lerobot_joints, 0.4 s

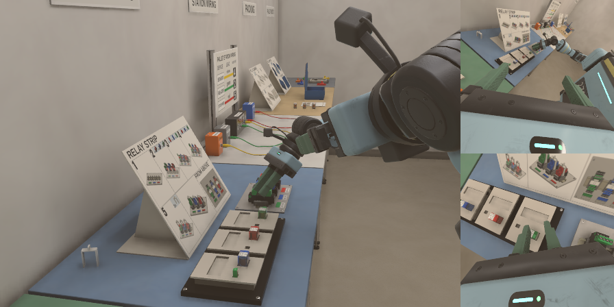R joints 4 67 3 107 -109 51 -6, 469 -460 106, 64 22 -73, 33 -95 0, 28. L joints 65 49 -19 110 -60 76 -11, 416 179 425, 9 -94 -34, -94 -19 29, 110. Torso joints 505. Base. Camera 565 683 542, -1 -96 -28, -100 2 -3
{"right_j1.pos": 4.3, "right_j2.pos": 66.6, "right_j3.pos": 2.9, "right_j4.pos": 107.2, "right_j5.pos": -109.3, "right_j6.pos": 50.6, "right_j7.pos": -5.7, "right_grip.pos": 25, "left_j1.pos": 65.1, "left_j2.pos": 49.0, "left_j3.pos": -19.0, "left_j4.pos": 110.2, "left_j5.pos": -60.5, "left_j6.pos": 76.4, "left_j7.pos": -11.0, "left_grip.pos": 100, "t1.pos": 504.9, "forward.pos": 0.0, "left.pos": 0.0, "turn_left.pos": 0.0}

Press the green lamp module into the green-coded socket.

{"right_j1.pos": 23.4, "right_j2.pos": 59.6, "right_j3.pos": -13.5, "right_j4.pos": 106.0, "right_j5.pos": -105.3, "right_j6.pos": 57.1, "right_j7.pos": -18.4, "right_grip.pos": 25, "left_j1.pos": 65.0, "left_j2.pos": 49.0, "left_j3.pos": -18.9, "left_j4.pos": 110.2, "left_j5.pos": -60.4, "left_j6.pos": 76.4, "left_j7.pos": -11.1, "left_grip.pos": 100, "t1.pos": 504.9, "forward.pos": 0.1, "left.pos": -0.1, "turn_left.pos": 0.0}
